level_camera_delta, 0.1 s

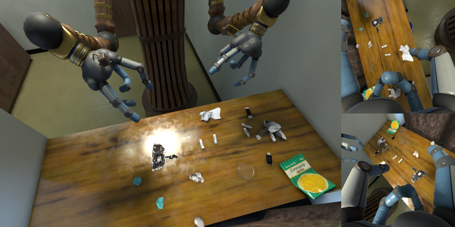R -125 404 351, 69 71 -14, -72 67 -18, 70, tips 0 -45 179, 109 0 179, 0 45 179, 26 0 114. L 222 510 534, -43 85 -31, -59 0 81, 90, tips 0 55 179, 139 0 161, 0 -55 179, 26 0 114. Camera 1610, -4 83 56, 100 5 0

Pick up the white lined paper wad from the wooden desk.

R500520500500500500499t500500500m500500500r500500500 L500521500t500500500i500500500m500500500r500500500
